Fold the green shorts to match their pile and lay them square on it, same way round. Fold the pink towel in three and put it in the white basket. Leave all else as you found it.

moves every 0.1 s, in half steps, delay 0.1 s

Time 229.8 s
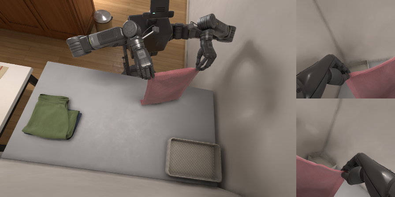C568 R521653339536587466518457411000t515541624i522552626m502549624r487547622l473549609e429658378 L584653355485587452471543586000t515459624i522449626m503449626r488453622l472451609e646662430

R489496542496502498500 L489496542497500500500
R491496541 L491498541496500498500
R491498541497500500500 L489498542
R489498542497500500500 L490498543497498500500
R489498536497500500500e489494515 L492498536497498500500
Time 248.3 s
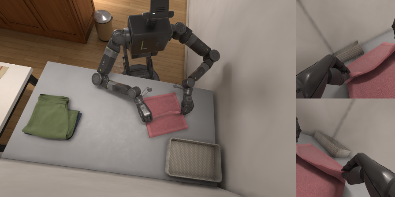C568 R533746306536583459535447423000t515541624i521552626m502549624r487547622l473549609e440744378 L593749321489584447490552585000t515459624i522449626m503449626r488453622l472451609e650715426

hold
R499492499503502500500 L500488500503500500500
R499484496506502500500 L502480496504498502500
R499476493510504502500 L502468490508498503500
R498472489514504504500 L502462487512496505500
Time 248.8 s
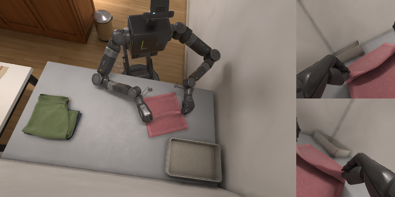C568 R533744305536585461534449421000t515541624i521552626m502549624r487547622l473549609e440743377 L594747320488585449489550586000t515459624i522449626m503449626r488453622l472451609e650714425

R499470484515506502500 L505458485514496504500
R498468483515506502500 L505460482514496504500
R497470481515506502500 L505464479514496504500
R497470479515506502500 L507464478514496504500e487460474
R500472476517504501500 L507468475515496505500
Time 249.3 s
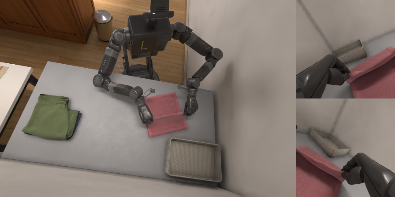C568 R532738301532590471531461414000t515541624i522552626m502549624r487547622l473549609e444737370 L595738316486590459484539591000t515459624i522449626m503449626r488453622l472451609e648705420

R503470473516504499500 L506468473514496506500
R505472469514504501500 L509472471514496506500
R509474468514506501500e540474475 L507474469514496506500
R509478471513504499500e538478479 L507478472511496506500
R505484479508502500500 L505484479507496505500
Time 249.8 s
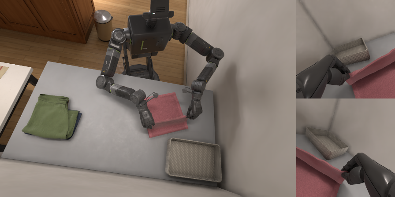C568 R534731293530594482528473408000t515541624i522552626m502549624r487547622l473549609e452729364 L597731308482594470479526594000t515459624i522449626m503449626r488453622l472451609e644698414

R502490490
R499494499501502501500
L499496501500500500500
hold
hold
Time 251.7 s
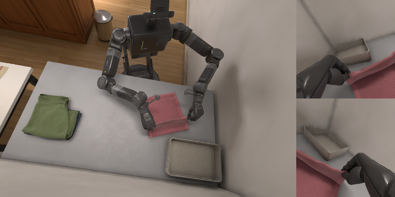C568 R535730291530594485527476407000t515541624i522552626m502549624r487547622l473549609e455726362 L598730306481594472478524594000t515459624i522449626m503449626r488453622l472451609e643696411

Re465442491
Re469442493
Re475442496
Re478440496
Re483440496
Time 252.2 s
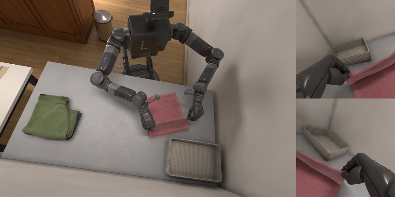C568 R535730291530594485527476407000t515541624i522552626m502549624r487547622l473549609e447712360 L598730306481594472478524594000t515459624i522449626m503449626r488453622l472451609e643696411

Re489442497
Re490440498
Re494440500
Re496440501
Re501440501
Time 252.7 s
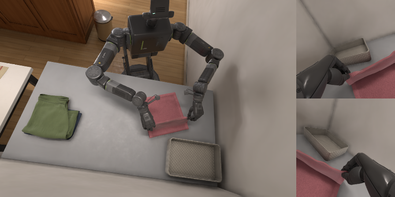C568 R535730291530594485527476407000t515541624i522552626m502549624r487547622l473549609e444697359 L598730306481594472478524594000t515459624i522449626m503449626r488453622l472451609e643696411

Re503446503
Re503464503
hold
hold
hold
hold
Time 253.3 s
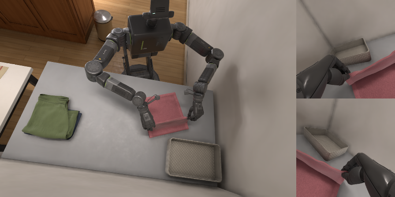C568 R535730291530594485527476407000t515541624i522552626m502549624r487547622l473549609e444686360 L598730306481594472478524594000t515459624i522449626m503449626r488453622l472451609e643696411

R500492494501500499500 L502492493
R502486485 L504486483503500500500
R507478472504500499500 L506478473504500502500
R509476465 L508476464504500502500
R509476459506500500500 L509478459504500502500
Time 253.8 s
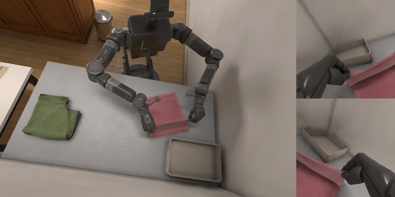C568 R536728287530594487527478406000t515541624i522552626m502549624r487547622l473549609e446686359 L599727302480594474477522595000t515459624i522449626m503449626r488453622l472451609e641695409

R509480459506500500500 L509482459504500502500
R511486458 L511486458504498502500
R510492457503500500500 L511490458504500502500e459490467
R510496457504500502500 L510494457504500502500
R510496457504500502500 L511496458504500502500
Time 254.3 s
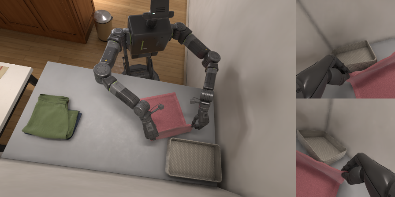C568 R538725276530595491528482406000t515541623i522552626m502549624r487547622l473549609e456685356 L601725291479595478477517596000t515459624i522449626m503449626r488453622l472451609e632693401

R509498465503500500500 L508500464
R506500476503500500500 L507502475503500500500
R500502497500500500500 L500502497
R496504517 L495504518
R489510536 L492510536497500500500
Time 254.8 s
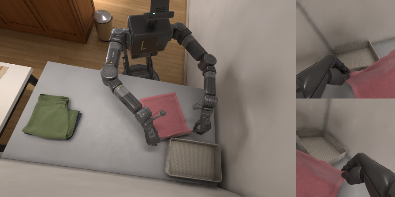C568 R540726270530595494528485405000t515541623i522552626m502549624r487547622l473549609e466687355 L603725285478596480477515596000t515459624i522449626m503449626r488453622l472451609e624692395

R490514546497502500500 L490514546496500498500
R487520549496502498500e451494509 L489520550
R487522549 L487522549497498500500e538506530
R486524547499500499500 L489524548
R489524548497500500500 L489522548497500500500
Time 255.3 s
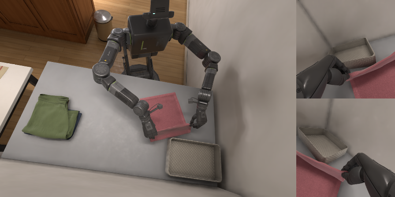C568 R537731282530595491527482405000t515541623i522552626m502549624r487547622l473549609e452686357 L600731297479595477477518596000t515459624i522449626m503449626r488453622l472451609e636695404

R489526548497500500500 L489526548497500500500
R490526546497500500500 L489526545497500500500
R489526545497500500500 L489528545496500498500
R489528545496498501500 L488528543497500497500
R488530543494498503500 L488530543496502496500
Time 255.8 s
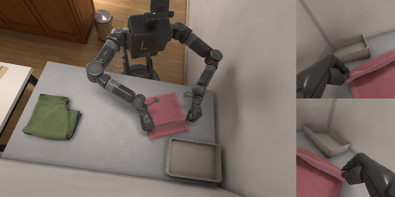C568 R534738293530594487527479406000t515541623i522552626m502549624r487547622l473549609e443688360 L597738308480595474477521595000t515459624i522449626m503449626r488453622l472451609e643699412

R490532543494498503500 L488530543497502494500
R491532541494498503500 L491532541496502493500e515512519
R491536538494498503500 L491534538496502493500
R491538535493498504500 L490538533495504494500
R493540531493498504500 L491540529496504496500
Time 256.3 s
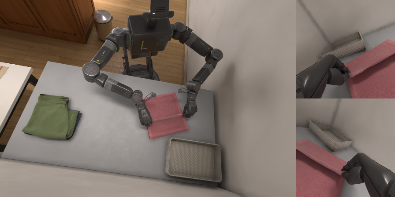C568 R532746301529594483529475408000t515541623i522552626m502549624r487547622l473549609e438693361 L595746316485595471480525595000t515459624i522449626m503449626r488453622l472451609e646702416

R496534522493498504500 L493534522496502496500
R498526515496498504500 L495526515496500496500
R498514510 L498514510
hold
hold
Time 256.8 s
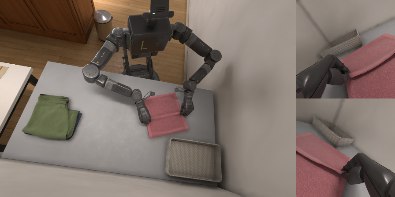C568 R531753305526594480531472409000t515541623i522552626m502549624r487547622l473549609e437698362 L594753320487594469482529594000t515458624i522449626m503449626r488453622l472451609e647708419

hold
hold
hold
L501498499
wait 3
Rt505531483i497478490m502494496r500503500l499503500 L498498504501502499500t505466481i496521489m502510494r500498500l500498501
R500498506500500503500t502512494i499495497m501506500r499511501l497512501 L498498507503502497500t502487493i498504497m501496498r500492500l498490502
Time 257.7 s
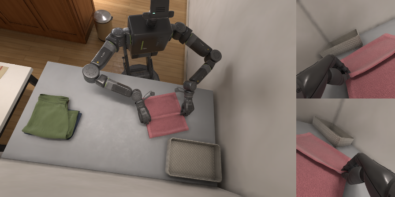C568 R531753305526594480531472409000t515541624i522552626m503549624r487547622l473549609e437698362 L594753320487594469482528594000t515458624i522449626m503449626r488453622l472450609e647707419

R498498507501500504500t500487500i499515500m501516501r500520501l497522501 L497496508504502496500t500514500i500484500m501481501r499474502l499479501
R498498507501500504500t500477501i499521499m500520501r500521500l501524500 L497498508t500524501i499478500m500478500r500475500l500476500
R498498507503498503500t500474502i499521499m501516500r501513499l502515499 L497498508503500497500t502527502i499480499m501484500r500482499l502485499
R500498508503498503500t500486501i500512499m501512500r500509499l502507499 L497498508504500499500t501514500i499489499l502493499
R498498507501500504500t500496500i500503500r500506499l501503499 L497496508504502499500t500503500m500498500l501497499
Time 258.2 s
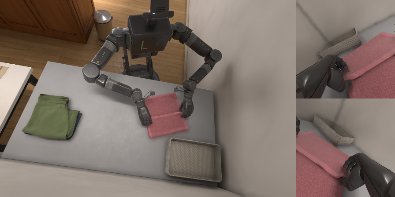C568 R530753306524595481532474409038t515519624i521574625m504570625r487570622l472575610e437697362 L594753322489595472483526595040t515481625i521426625m504426625r487425622l472425610e647707418

R497498508503500506500 L497498508504502496500i500500501
R498498513504498507500t500501500 L497498511506502495500i500501500
R498498515505496509500 L494500514509502495500i500501500
R496500522508496512500 L492500521513504494500e496480493
R494500529511494515500 L491500529516506491500
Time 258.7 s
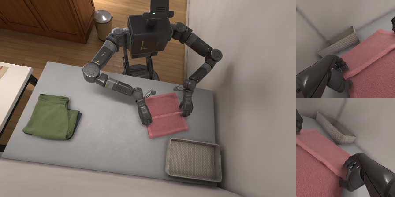C568 R530753309518597484535479409042t515518624i521575626m504575625r487575621l472578609e438695362 L593754324492597478486521597041t515481625i521426625m504425625r487424622l472423609e647705418

R495498537509492516500 L489496536516508491500
R492498539508492515500 L488500540513508491500
R490498546506492513500 L488496543510510491500
R487496549505490512500 L486498547509510492500
R489496550502490509500e490484507 L487496549507510493500
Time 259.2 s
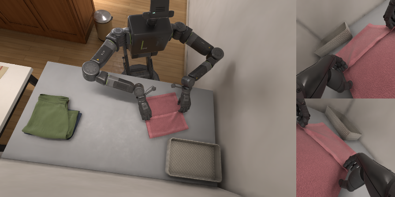C568 R527754320506600492544490411041t515519624i521575626m504575625r487576621l472578609e437690362 L590754335499600491495509599041t515481625i521425625m504425625r487424622l472423609e647700418

R489496550503490506500 L487496549504510496500
R490494549503490503500 L487494549503508497500
R489496550501488501500 L487494549503508500500e513492518
R489492548500488500500 L488492546501508501500e512492519
R489492548500490500500 L486492547500510500500e513494521
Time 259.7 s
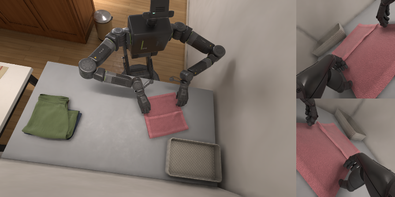C568 R524753331504600494552493415041t515519624i521575626m504575625r487576621l472578609e433688364 L587753346500600493502507600041t515481625i521425625m504425625r487424622l472423609e650699422

R490488549500490500500 L486490547500510500500e513494521
R492490551501490501500 L487490549501510499500
R490488549501488501500 L488486546503508500500
R492488548501488499500 L486486545501508501500
R492488539501490499500 L488490538500508500500
